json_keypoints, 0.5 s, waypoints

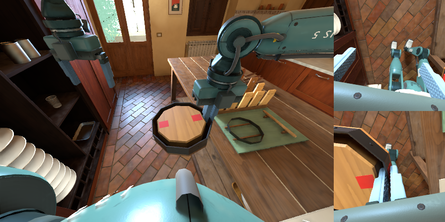R 361 -80 266, 0 0 -100, 27 -96 0, 6. L 396 283 344, 0 0 -100, 0 -100 0, 110. Base. Head 8 43. Camera 112 11 512, 73 10 -68, 14 -99 0
{"right": {"points": [361.5, -79.8, 386.4, 358.0, -67.5, 266.3, 364.9, -92.8, 266.4]}, "left": {"points": [395.9, 283.2, 464.4, 395.9, 218.3, 344.4, 395.8, 348.3, 344.4]}, "base": [0.0, 0.0, 0.000], "head": [0.137, 0.742]}

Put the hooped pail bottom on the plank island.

{"right": {"points": [361.7, -81.9, 389.3, 358.3, -69.8, 269.5, 363.7, -89.5, 269.1]}, "left": {"points": [395.4, 283.2, 464.6, 395.5, 218.2, 344.6, 395.4, 348.2, 344.6]}, "base": [146.7, 73.7, -0.065]}
